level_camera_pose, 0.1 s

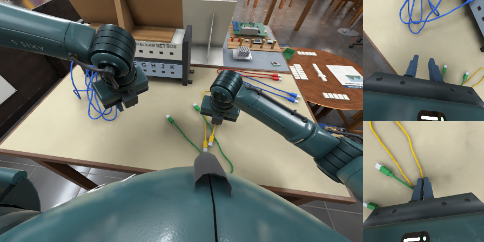R 127 447 348, 9 97 25, 95 -1 -31, 5. L -158 323 313, -23 92 33, 80 -1 59, 27. Base. Head 8 52. Camera 461, 0 79 62, 100 0 0
R532612337509597525595499469005 L460581328477592533580499559027 B500500500 E500500

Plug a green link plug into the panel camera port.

R532612337510597524595498469000 L461581328
